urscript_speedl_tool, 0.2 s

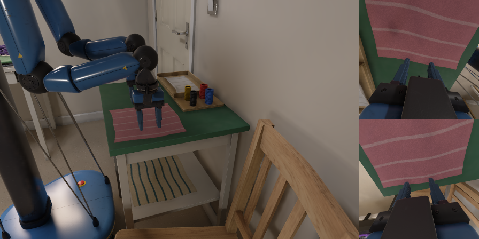R -96 406 703, 1 100 0, 95 -1 30, 50. L -161 407 916, 0 100 0, -95 1 -31, 50. Base. Camera 1251, 1 48 88, 100 -1 0

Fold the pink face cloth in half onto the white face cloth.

speedl(in_tool([-0.006, -0.001, 0.002, 0.02, 0.00, 0.00]), a=5) # right
rq_move(120) # right
speedl(in_tool([0.007, 0.001, 0.001, 0.00, 0.00, 0.00]), a=5) # left
rq_move(120) # left
set_base([0.000, 0.000, 0.00])
